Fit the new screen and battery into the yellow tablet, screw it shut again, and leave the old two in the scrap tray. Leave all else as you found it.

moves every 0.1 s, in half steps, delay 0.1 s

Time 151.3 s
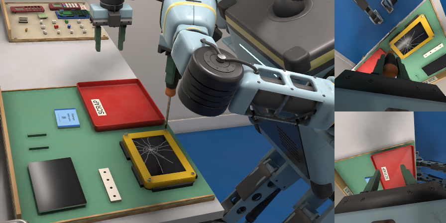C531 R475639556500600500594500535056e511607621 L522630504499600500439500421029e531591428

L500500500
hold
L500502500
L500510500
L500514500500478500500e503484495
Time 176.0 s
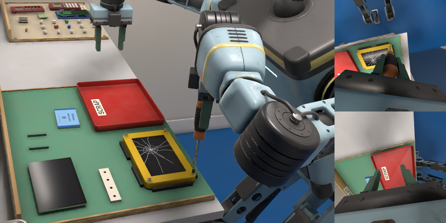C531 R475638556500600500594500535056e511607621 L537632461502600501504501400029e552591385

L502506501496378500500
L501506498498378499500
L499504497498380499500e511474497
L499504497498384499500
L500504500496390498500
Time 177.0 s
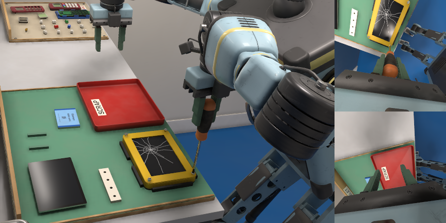C531 R475639556500600500594500535056e511607621 L537632461498600502580500560029e557578385

L501504498496380498500
L501504498496378498500e508460514
L499504497499380497500
L499504497499380497500
L501504498498378499500e510464515
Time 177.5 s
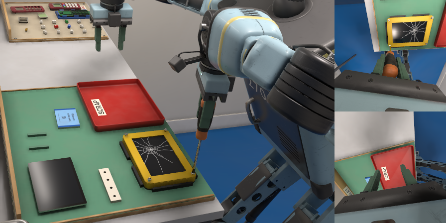C531 R475639556500600500594500535056e511607621 L537632461498600500480500598029e560569387

L501504498498378499500
L501504498498382499500e512464516
L499504497498416499500
L499504497500462500500
hold
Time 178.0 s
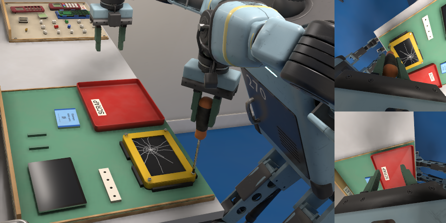C531 R475639556500600500594500535056e511607621 L537632461500600498406500535029e563560390

hold
L500496500
L500488500498508499500
L499488502500550500500
L499496502500594500500e490524490
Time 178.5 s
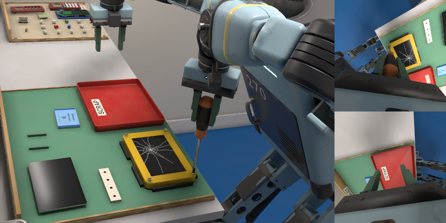C531 R475639556500600500594500535056e511607621 L537631461500600498405501533029e563560390

L500500500500616500500
L501500503502620501500
L501500503502620501500e488534489
L502500501500620500500
L502500501500618500500
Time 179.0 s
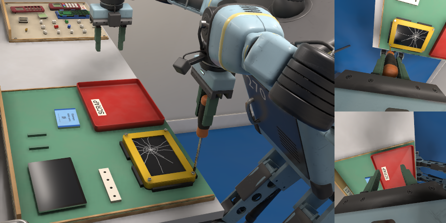C531 R475639556500600500594500535056e511607621 L537631461498600499467500594029e560569387

L502500501502620501500e491532491
L500500500502620501500
L502500501500620500500
L502500501500620500500e489532496
L500500500500620500500
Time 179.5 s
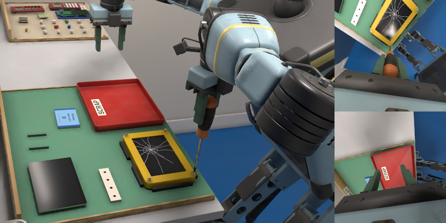C531 R475639556500600500594500535056e511607621 L537631461499600501578500563029e557578385

L501500498502620501500e492528498
L501500498502620501500
L501500498502620501500
L500502500500620500500e486530504
L500500500500620500500
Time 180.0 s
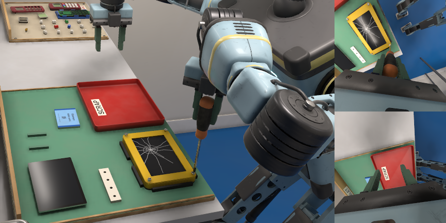C531 R475639556500600500594500535056e511607621 L538631461501600502590500457029e554587385

L500500500502620501500e489524508
L500500500502620501500
L498500499502620501500
L498500499500622500500e488522509
L500500500500612500500
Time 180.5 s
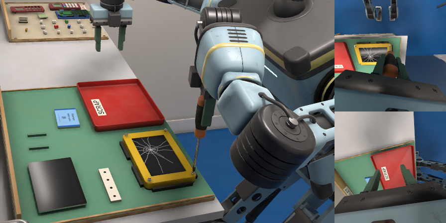C531 R475639556500600500594500535056e511607621 L537631461502600501500501400029e551594386

L499500502502570501500
L500500500502524501500
L500500500500504500500
hold
hold
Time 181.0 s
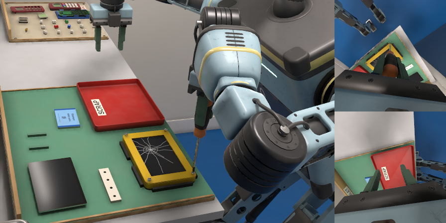C531 R475639556500600500594500535056e511607621 L537631461502600500449501414029e549597388

L500508500e504492497
L500514500500492500500e506484497
L500510500500450500500e512472491
L500508500500406500500e513470493
L500504500498384499500e512474491
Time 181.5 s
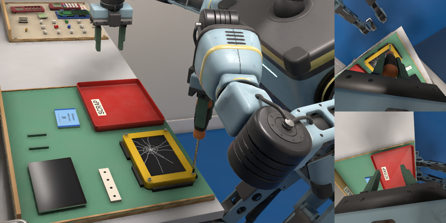C531 R475639556500600500594500535056e511607621 L537632461502600500463501407029e551594387

L500504500497378501500
L500504500497378501500
L500504500497380501500e512470495
L500504500498380499500
L500504500498380499500
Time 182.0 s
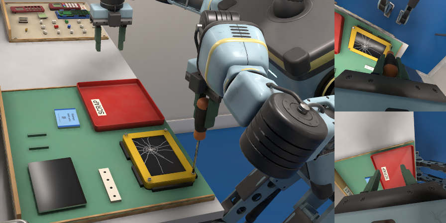C531 R475639556500600500594500535056e511607621 L537632461501600502566501424029e554586385

L500504500498386499500
L500504500498390499500
L500504500498390499500
L500504500498384499500
L498504499498380499500
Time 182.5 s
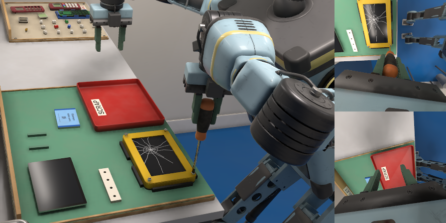C531 R475639556500600500594500535056e511607621 L537632462499600502598501520029e556580385

L498504499498380499500e509468505
L499504497498378499500
L501504498498378499500e510464510
L498504499498378499500
L498504499498380499500
